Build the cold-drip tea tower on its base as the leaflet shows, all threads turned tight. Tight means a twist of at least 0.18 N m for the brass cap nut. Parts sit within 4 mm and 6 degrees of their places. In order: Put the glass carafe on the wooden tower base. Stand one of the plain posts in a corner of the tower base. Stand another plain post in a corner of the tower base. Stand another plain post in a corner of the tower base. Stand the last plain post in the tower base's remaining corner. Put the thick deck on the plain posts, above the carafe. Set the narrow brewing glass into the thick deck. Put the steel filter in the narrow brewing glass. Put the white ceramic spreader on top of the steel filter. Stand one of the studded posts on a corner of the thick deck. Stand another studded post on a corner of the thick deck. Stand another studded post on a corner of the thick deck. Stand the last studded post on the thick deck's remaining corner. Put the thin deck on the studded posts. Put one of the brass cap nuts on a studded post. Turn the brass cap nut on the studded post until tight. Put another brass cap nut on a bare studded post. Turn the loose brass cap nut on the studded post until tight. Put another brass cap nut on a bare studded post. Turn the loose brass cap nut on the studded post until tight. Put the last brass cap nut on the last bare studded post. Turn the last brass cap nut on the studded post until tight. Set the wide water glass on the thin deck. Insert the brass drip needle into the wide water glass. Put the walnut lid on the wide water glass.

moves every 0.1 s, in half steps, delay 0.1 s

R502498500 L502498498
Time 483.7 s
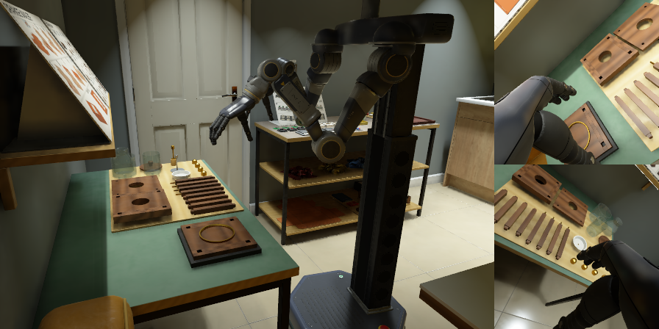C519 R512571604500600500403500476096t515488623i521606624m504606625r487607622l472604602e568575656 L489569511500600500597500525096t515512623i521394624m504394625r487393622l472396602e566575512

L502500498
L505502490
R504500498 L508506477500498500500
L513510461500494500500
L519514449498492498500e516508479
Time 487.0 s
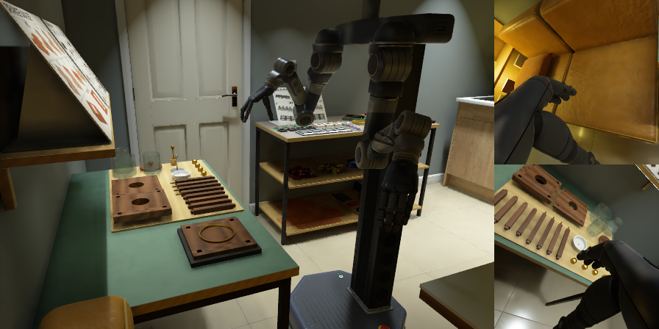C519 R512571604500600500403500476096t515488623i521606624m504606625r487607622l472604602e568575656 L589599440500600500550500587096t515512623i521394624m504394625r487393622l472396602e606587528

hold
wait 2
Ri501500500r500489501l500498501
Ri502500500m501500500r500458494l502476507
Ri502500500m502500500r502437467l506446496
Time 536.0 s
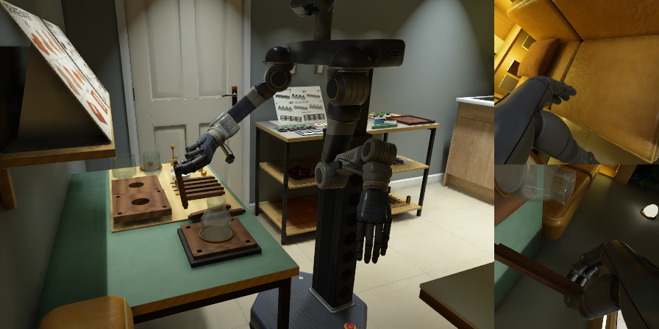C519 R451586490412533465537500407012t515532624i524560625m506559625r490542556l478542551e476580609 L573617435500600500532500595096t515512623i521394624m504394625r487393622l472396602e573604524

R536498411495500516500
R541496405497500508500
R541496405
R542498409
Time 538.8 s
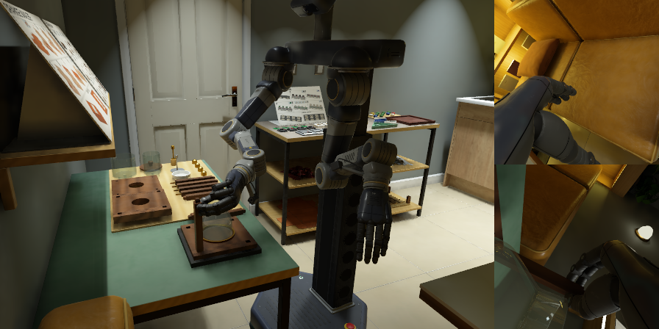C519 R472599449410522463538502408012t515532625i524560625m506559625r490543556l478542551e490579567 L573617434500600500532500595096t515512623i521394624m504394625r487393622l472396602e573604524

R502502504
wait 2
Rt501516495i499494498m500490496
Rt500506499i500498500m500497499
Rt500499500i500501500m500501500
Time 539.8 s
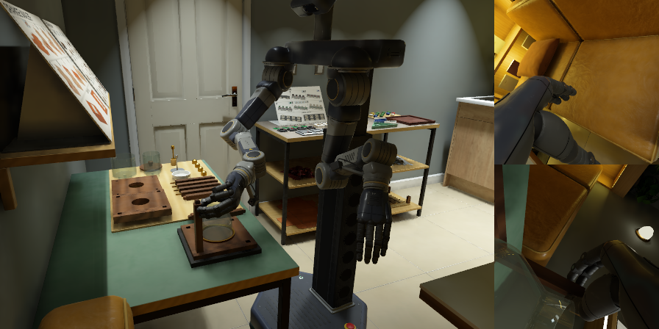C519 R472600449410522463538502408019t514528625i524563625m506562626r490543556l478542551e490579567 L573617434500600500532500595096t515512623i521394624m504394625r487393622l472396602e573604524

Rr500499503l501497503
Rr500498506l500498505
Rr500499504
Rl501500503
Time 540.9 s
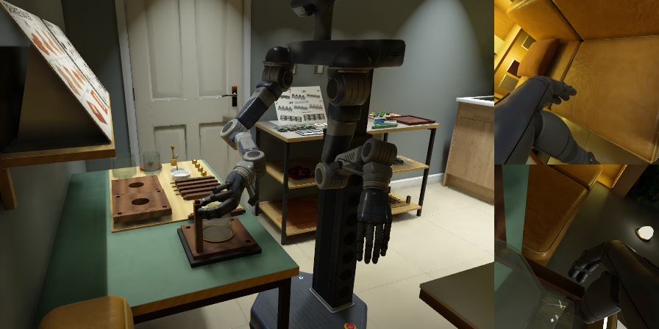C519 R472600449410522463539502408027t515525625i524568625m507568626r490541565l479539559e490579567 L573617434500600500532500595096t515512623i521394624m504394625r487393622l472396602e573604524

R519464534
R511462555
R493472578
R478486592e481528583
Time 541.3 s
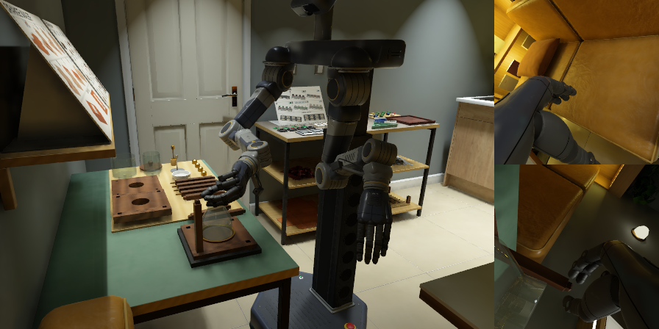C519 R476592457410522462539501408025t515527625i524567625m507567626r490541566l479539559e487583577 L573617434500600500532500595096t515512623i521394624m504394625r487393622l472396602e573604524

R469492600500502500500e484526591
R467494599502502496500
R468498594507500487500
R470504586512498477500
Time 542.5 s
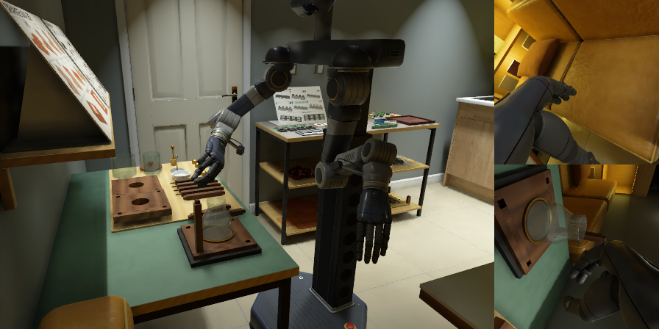C519 R463598496432567470544505410025t515527625i524567625m507567626r490541566l479539559e472576608 L573617434500600500532500595096t515512623i521394624m504394625r487393622l472396602e573603524

R491516511517498467500
R493516511517498469500
R493518511517496469500
R493518509515496467500
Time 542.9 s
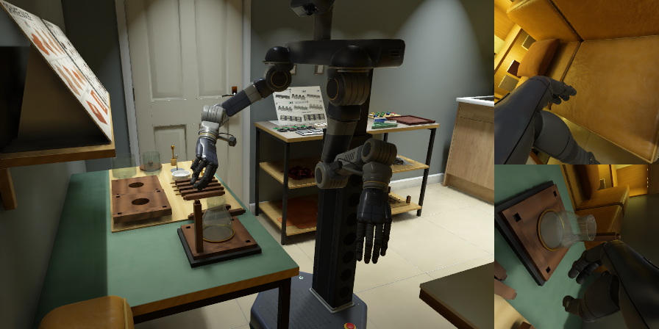C519 R461603499453586480548506412025t515527625i524567625m507567626r490541566l479539559e467568607 L573617434500600500532500595096t515512623i521394624m504394625r487393622l472396602e573603524

R493518509517498467500
R493518509517498469500
R493518509517496469500e492484477
R491518511517496469500
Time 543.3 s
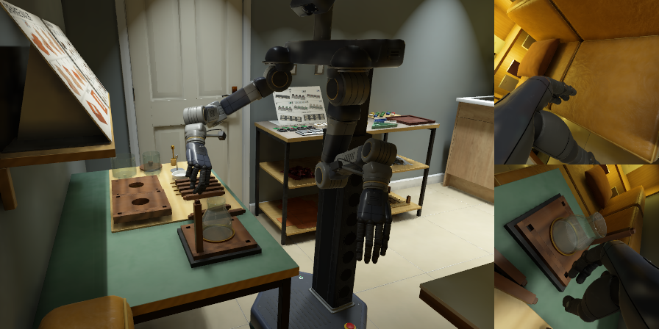C519 R460607501473596489551505414025t515527625i524567625m507567626r490541566l479539559e466567603 L573617435500600500532500595096t515512623i521394624m504394625r487393622l472396602e573603524

R491518511515498469500
R493520509515498469500
R491522509517496469500
R491524509517496469500
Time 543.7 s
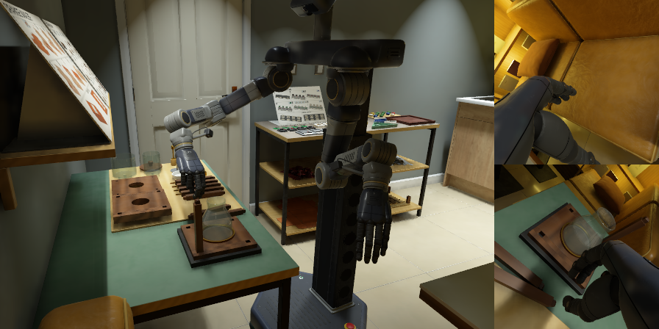C519 R459612504497600501554502416025t515527625i524567625m507567626r490541566l479539559e466564597 L573617435500600500532500595096t515512623i521394624m504394625r487393622l472396602e573604524

R493534509517498471500
R495542510514498477500
R497542508507498485500
R500536504503500492500
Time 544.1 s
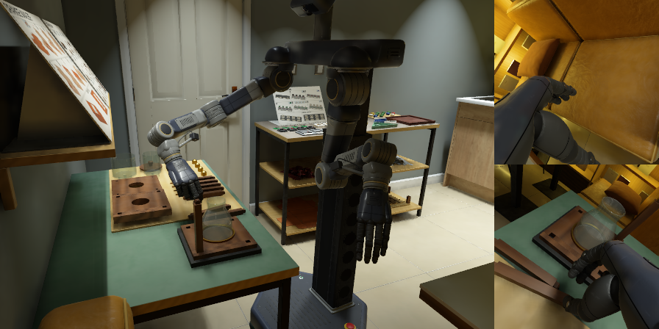C519 R458619506518597513556500417025t515527625i524567625m507567626r490541566l479539559e467563586 L573617434500600500532500595096t515512623i521394624m504394625r487393622l472396602e573604524

R500522504
hold
hold
R502498502
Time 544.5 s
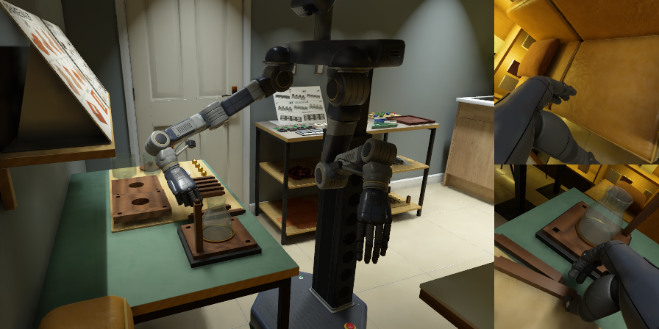C519 R458624506522597514556499417025t515527625i524567625m507567626r490541566l479539559e469564583 L573617434500600500532500595096t515512623i521394624m504394625r487393622l472396602e573604524

R502500502
R502510502
R502520500
R502522500
R502520502
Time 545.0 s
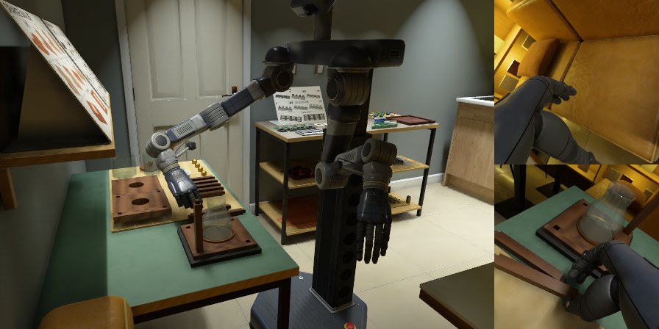C519 R458627506522597514556500417025t515527625i524567625m507567626r490541566l479539559e470565582 L573617434500600500532500595096t515512623i521394624m504394625r487393622l472396602e573604524

R502520502
R502518502
hold
hold
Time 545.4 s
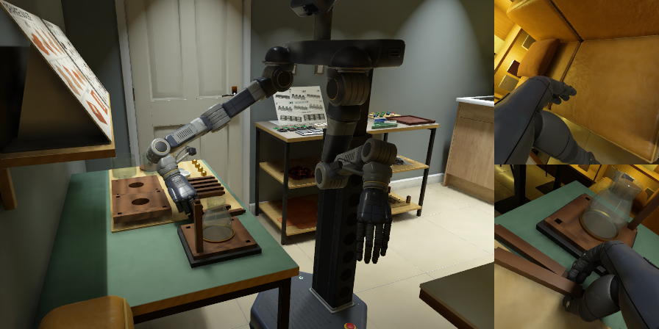C519 R458631506522597514556500417025t515527625i524567625m507567626r490541566l479539559e471566580 L573617434500600500532500595096t515512623i521394624m504394625r487393622l472396602e573604524

hold
Rt500505500i500496500m500495500
Rt500506500i500495500m500494500
Rt500506500i500495500m500494500
Rt500506500i500495500m500494500
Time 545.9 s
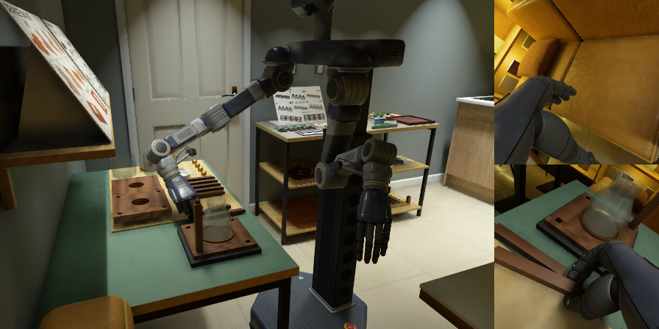C519 R458632506522597514556500417018t515530625i524564625m507563626r490541566l479539559e471566580 L573617434500600500532500595096t515512623i521394624m504394625r487393622l472396602e573604524

R502500502t500501499i500495500m500499499
Rt501507498i500498499m499496498
Rt501515495i499495498m499493497r500500498l500501498
Rt502523492i498492497m499490496r500500497l501500497
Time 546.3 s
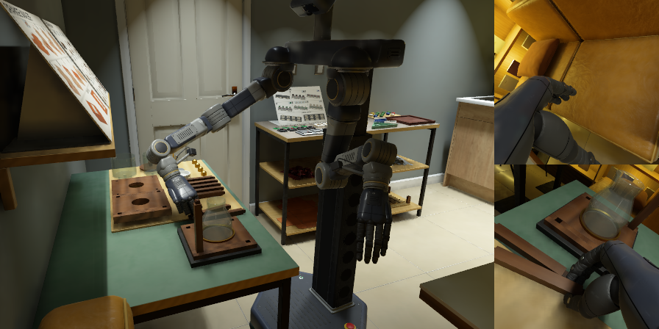C519 R458632506522597514556500417015t515531625i524561626m507561626r490541566l479539559e471566580 L573617434500600500532500595096t515512623i521394624m504394625r487393622l472396602e573604524

Rt502524491i498490496m499489495r500500497l501501497
Rr500500497l501501498
Rt502522492m500488495r500500497l501501498
Rr500500497l500500498
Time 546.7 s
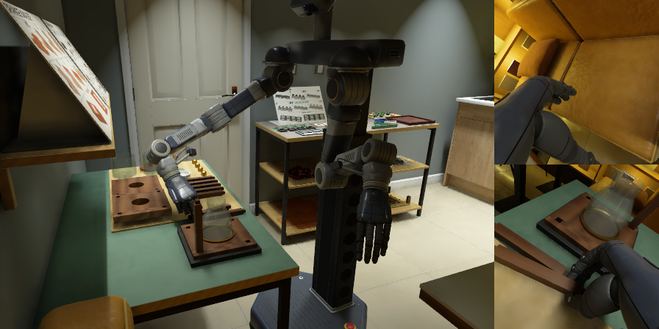C519 R458632506522597514556500417012t515533624i523561625m506561626r490541562l479540556e471566580 L573617434500600500532500595096t515512623i521394624m504394625r487393622l472396602e573604524

hold
R502494502r500501497l500500498
R502478502
R500458502500500502500e485484513
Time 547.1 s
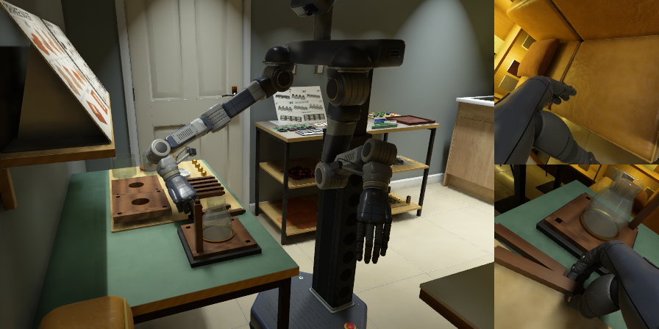C519 R458631506522597514556500417012t515533624i524561625m507561626r490541559l479540553e471566580 L573617434500600500532500595096t515512623i521394624m504394625r487393622l472396602e573604524

R502442502499500506500r500501498l500501498e478480524
R502432500495500510500
R502434498490502517500
R502442496486504525500
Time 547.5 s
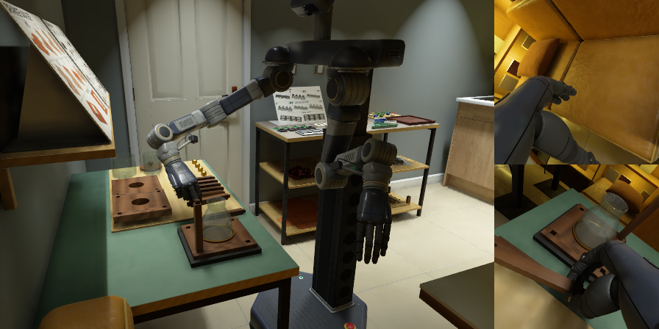C519 R458618505515598512556501417012t515533624i524561625m507561626r490542556l478541551e467563586 L573617434500600500532500595096t515512623i521394624m504394625r487393622l472396602e573604524

R502452496483504529500
R502458496483504531500
R502462496483504531500
R502464496483504531500e493494537
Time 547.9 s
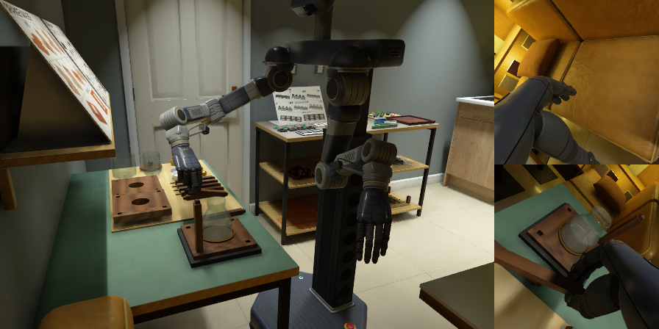C519 R457608504493600499553503415012t515533624i524561625m507561626r490542556l478541551e465563597 L573617435500600500532500595096t515512623i521394624m504394625r487393622l472396602e573604524

R502466496483504531500
R503466494483504531500
R503468494483502531500
R502470496483502531500
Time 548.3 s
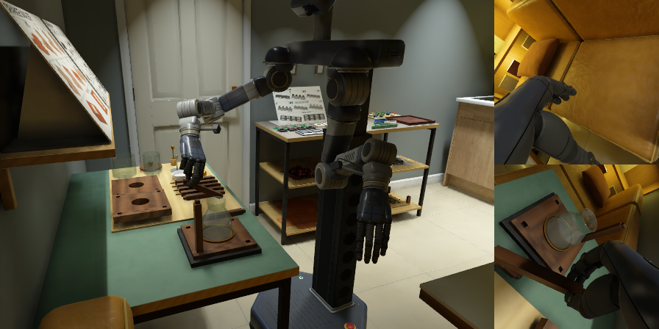C519 R456600502466593486549505413012t515533624i524561625m507561626r490542556l478541551e464562606 L573617435500600500532500595096t515512623i521394624m504394625r487393622l472396602e573604524

R504472496483504531500
R503474494483504531500
R503478494483504533500e505506514
R503478494483504533500
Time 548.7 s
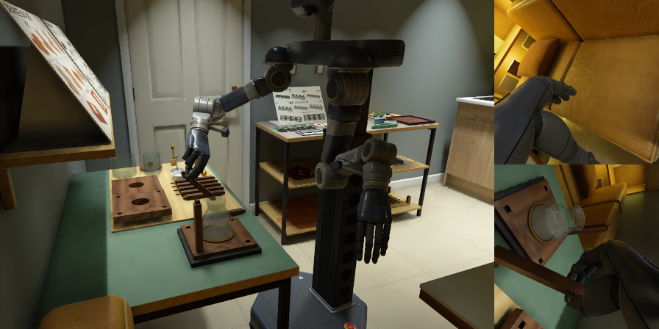C519 R455594500448582477546505411012t515533624i524561625m507561626r490542556l478541551e464564609 L573617435500600500532500595096t515512623i521394624m504394625r487393622l472396602e573604524

R503480494483504531500
R500484496483504531500
R501486494483504533500
R501488494483504533500
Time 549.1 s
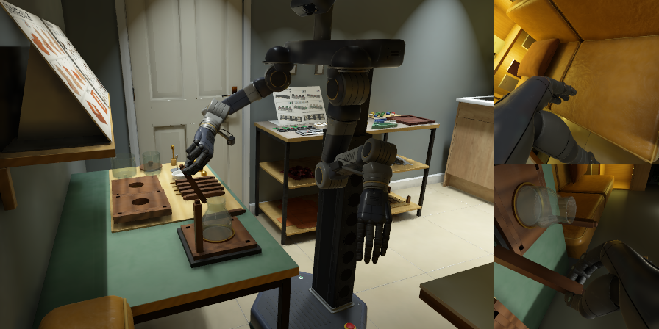C519 R455590498429564470542503409012t515533624i524561625m507561626r490542556l478541551e467568611 L573617435500600500532500595096t515512623i521394624m504394625r487393622l472396602e573603524

R501490490483504533500
R501494486483504533500
R506502474483504531500
R511510463485504529500
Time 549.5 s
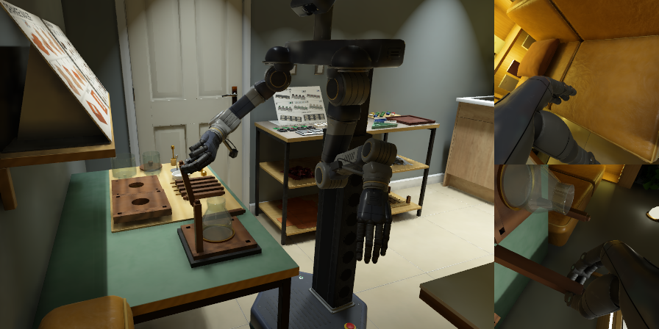C519 R454587495415541466538501408012t515533624i524561625m507561626r490542556l478541551e475578611 L573617435500600500532500595096t515512623i521394624m504394625r487393622l472396602e573603524

R518516453488502521500
R520522452493500513500
R518522457497500508500
R515516469
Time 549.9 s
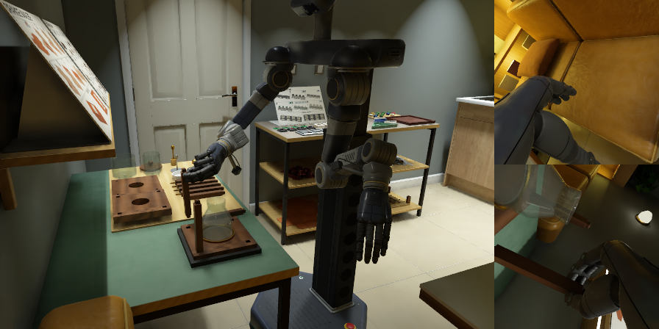C519 R458592483410526464537500407012t515533624i524561625m507561626r490542556l478541551e485588601 L573617434500600500532500595096t515512623i521394624m504394625r487393622l472396602e573603524

R509508485
hold
hold
R500506504496496502500
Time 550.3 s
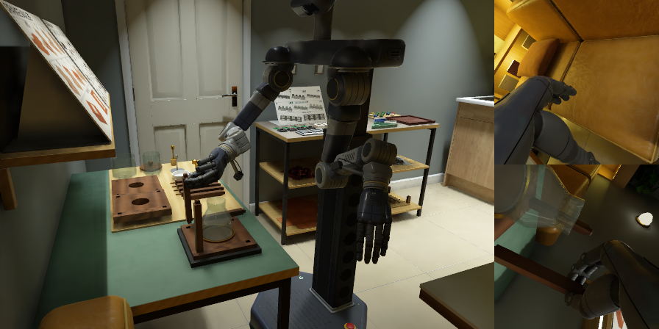C519 R459593481410526464537500407012t515533624i524561625m507561626r490542556l478541551e485588599 L573617434500600500532500595096t515512623i521394624m504394625r487393622l472396602e573603524

R499514506495494506500
R499516506498496504500e507508513
R502514502498498502500e505504507
R502512502
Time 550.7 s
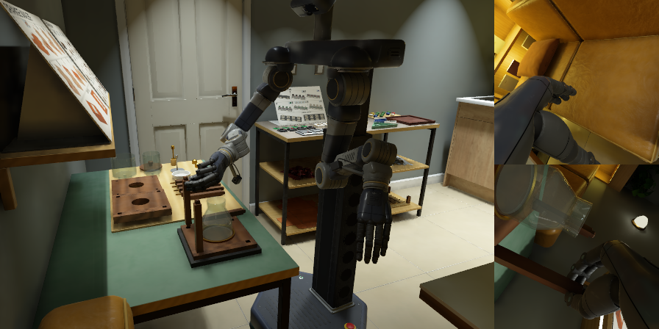C519 R459596481411523461540499408012t515533624i524561625m507561626r490542556l478541551e487590602 L573617434500600500532500595096t515512623i521394624m504394625r487393622l472396602e573604524

R502512502
R502512502
R502510502
R500506502
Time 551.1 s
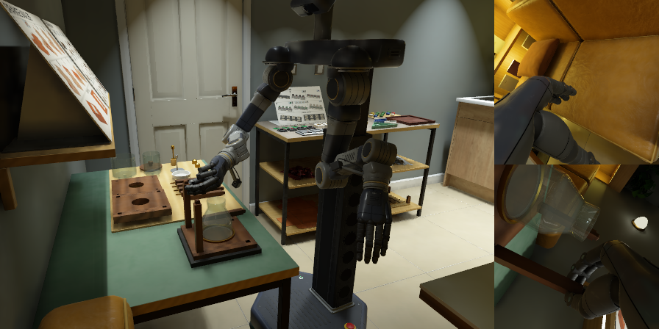C519 R459599481411522461540499408012t515533624i524561625m507561626r490542556l478541551e489591602 L573617434500600500532500595096t515512623i521394624m504394625r487393622l472396602e573603524

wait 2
Rt502516495i499493498m499491496r500501499
Rt501506499i500498500m499497499r500501500
Rt500499500i500501500m500501500r500499500
Rt500498500i500502500m500502500r500499500
Rt500497500i500503500m501503500
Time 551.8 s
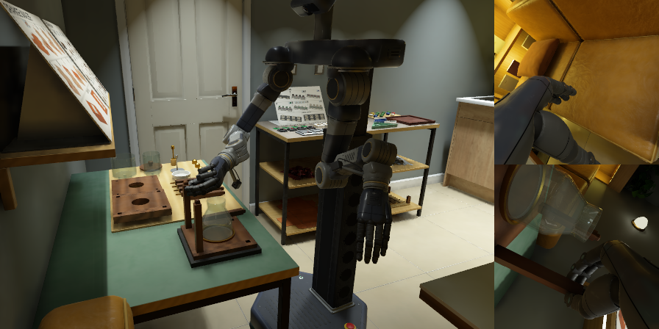C519 R459599481411522461540499408016t514531625i524562625m507562626r490542556l478541551e489592602 L573617434500600500532500595096t515512623i521394624m504394625r487393622l472396602e573603524

Rt500496500i500504500m500504500
Rt501495500i500505500m500506500r500499502l500500503
Rr500499506l500499503
Rm499502499l501498506
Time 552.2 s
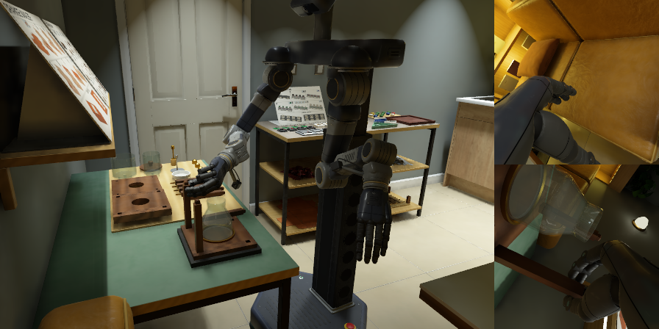C519 R459599481411522461540499408027t515526625i524568625m507568626r491541559l478541553e489592602 L573617434500600500532500595096t515512623i521394624m504394625r487393622l472396602e573603524

R502498502l500499503
Rr499500502l500500503
Rr499500502l500500502
Rr500500502
Rr500500502l500500502
Rr500500502
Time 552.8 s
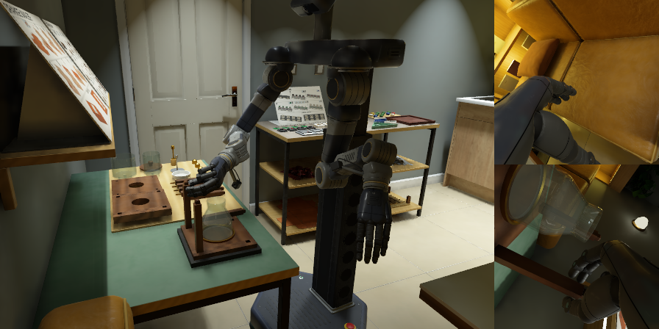C519 R459599481411522461540499408028t515525625i524568625m506568625r490541564l478539558e489592602 L573617434500600500532500595096t515512623i521394624m504394625r487393622l472396602e573603524

R504496502t500501500l501500501
R513484507t500506499i500498500m500498500l501500500
R523470516t500501500i500499500
R523460536i500499500m500499500
R515460556500500496500
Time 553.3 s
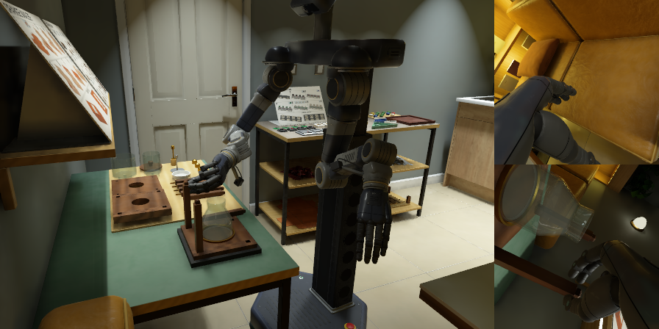C519 R461596483411522461540499408023t515529624i524567625m506567625r490541566l479539559e489591603 L573617434500600500532500595096t515512623i521394624m504394625r487393622l472396602e573603524

R502474568505500486500
R494494572512500475500
R495508556515500469500
R499514534517500467500
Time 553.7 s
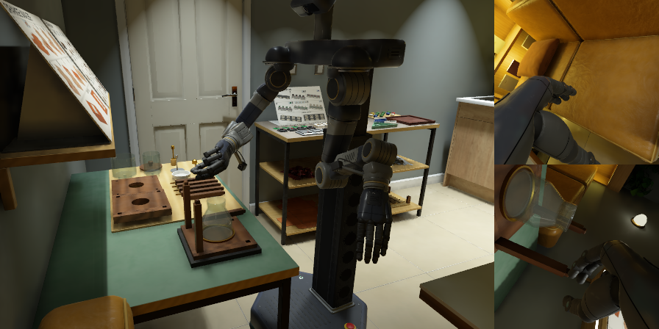C519 R463591496414533462540499408025t515527625i524567625m506567625r490541566l479539559e486589614 L573617435500600500532500595096t515512623i521394624m504394625r487393622l472396602e573603524

R502516520517500465500e449454504
R503516512515500465500
R503518508515500465500
R505518508517500465500
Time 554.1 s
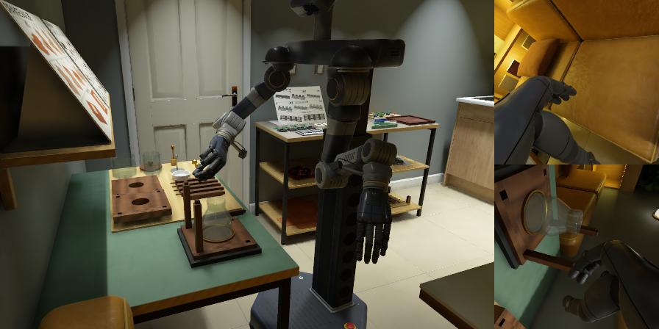C519 R463596502425558467540499408025t515527625i524567625m506567625r490541566l479539559e477580617 L573617434500600500532500595096t515512623i521394624m504394625r487393622l472396602e573603524

R505520507515500465500
R506520505515498465500
R504520502515498467500
R504522502515500467500
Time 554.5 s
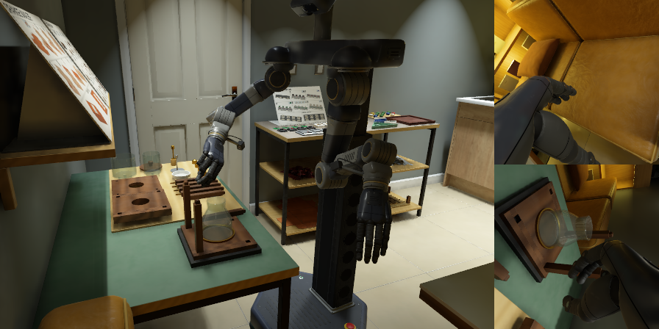C519 R465601503444579475541500409025t515527625i524567625m506567625r490541566l479539559e471573615 L573617435500600500532500595096t515512623i521394624m504394625r487393622l472396602e573603524

R504522504515500465500
R504522504515498465500
R504522504515500467500
R506522503515500467500
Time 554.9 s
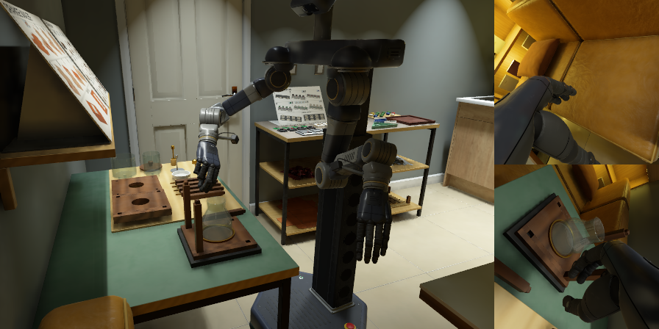C519 R466607504466593485541500409025t515527625i524567625m506567625r490541566l479539559e468569611 L573617434500600500532500595096t515512623i521394624m504394625r487393622l472396602e573603524

R504522502515498465500
R504524502515498465500
R504524504515500467500
R504526504515500467500
